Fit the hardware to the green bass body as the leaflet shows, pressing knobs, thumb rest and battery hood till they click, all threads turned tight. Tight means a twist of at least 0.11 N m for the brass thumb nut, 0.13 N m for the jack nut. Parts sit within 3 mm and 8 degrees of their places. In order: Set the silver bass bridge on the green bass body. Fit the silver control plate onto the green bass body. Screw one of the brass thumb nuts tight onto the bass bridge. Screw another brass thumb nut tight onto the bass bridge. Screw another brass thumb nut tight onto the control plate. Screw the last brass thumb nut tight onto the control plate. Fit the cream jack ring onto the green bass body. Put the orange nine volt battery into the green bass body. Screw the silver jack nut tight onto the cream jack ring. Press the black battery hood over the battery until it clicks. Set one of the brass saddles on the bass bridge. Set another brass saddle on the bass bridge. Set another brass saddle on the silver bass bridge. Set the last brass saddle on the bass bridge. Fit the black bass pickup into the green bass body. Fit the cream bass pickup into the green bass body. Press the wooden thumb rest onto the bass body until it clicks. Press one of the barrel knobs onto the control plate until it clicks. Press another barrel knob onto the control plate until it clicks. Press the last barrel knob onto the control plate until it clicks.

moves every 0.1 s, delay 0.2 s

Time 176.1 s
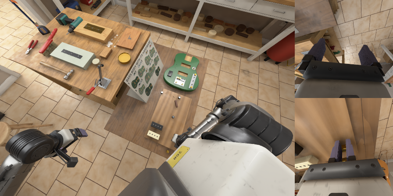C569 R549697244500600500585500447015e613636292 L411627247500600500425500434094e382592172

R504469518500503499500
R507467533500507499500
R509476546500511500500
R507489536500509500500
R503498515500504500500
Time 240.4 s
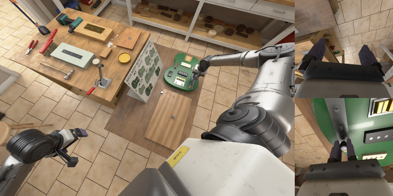C569 R600687373500600500408500540018e625580324 L411627247500600500425500434094e382592172

R500504500
R500505500
R500505500
R500504500
hold
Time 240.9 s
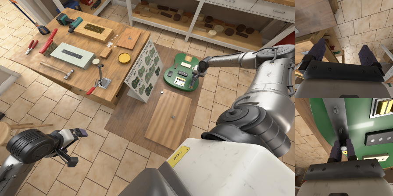C569 R600689373500600500408500540018e625582324 L412627247500600500425500434094e382592172

R500500500
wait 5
R500503500
R500506500
R500509499
R500511499
R500512499
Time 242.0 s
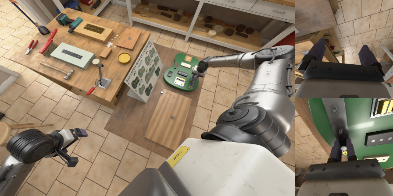C569 R600690373500600500409500540018e624583324 L412627247500600500425500434094e382592172

R499510498
R499506498
R499503498
hold
R499503498
